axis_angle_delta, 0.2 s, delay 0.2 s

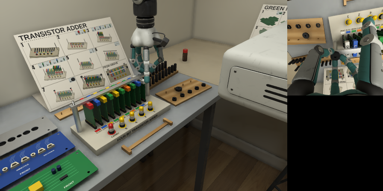R 550 -4 137, 0 0 -100, 88 47 0, 20, tips 0 -17 146, 100 -32 140, 12 15 146, -11 14 146, -96 -31 142. Base. Camera 29 491 441, 64 -58 -50, -69 -72 -4

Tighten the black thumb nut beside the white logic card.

position: 0.1 0.1 0.1; rotation: 0.00 0.00 -1.00 49.7; gripper: 0.5; thumb: 0.0 2.2 -1.5; index: -0.8 0.2 0.4; middle: -1.3 -1.6 -1.2; ring: 1.3 -1.7 -1.2; little: 0.7 0.3 0.3
base: 0.0 0.0 0.0
